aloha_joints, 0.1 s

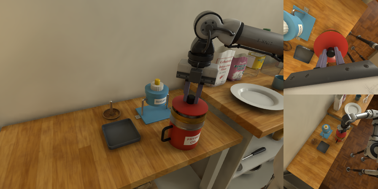R joints 89 105 -65 124 -63 101 -80, 563 -138 187, 0 0 -100, -86 -51 0, 24. Torso joints 600. Camera 299 270 474, 68 -52 -52, -60 -80 3
[1.559, 1.833, -1.142, 2.168, -1.104, 1.754, -1.390, 0.22, 0.600]

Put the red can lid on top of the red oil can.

[1.563, 1.827, -1.150, 2.179, -1.113, 1.748, -1.387, 0.00, 0.600]
